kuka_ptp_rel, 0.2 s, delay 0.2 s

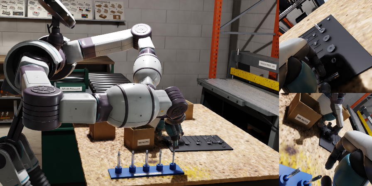R joints 93 75 -75 104 119 -59 -72, 647 -348 106, 22 8 -97, 5 99 10, 7, tips 24 39 133, 26 77 135, 9 55 92. L joints 127 18 -126 115 54 -70 120, 652 -33 11, 0 0 -100, -98 -19 0, 7, tips 24 -39 133, 26 -78 135, 9 -55 93. Torso joints 499. Base. Camera 481 -1726 615, 1 98 -21, 100 0 4

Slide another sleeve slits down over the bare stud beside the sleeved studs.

R: PTP_REL {A1 0.01, A2 -0.05, A3 -0.01, A4 0.01, A5 -0.06, A6 0.00, A7 0.07}
R: GRIP(6.9)
L: PTP_REL {A1 -0.02, A2 0.05, A3 -0.02, A4 0.00, A5 -0.03, A6 0.05, A7 -0.01}
L: GRIP(7.7)
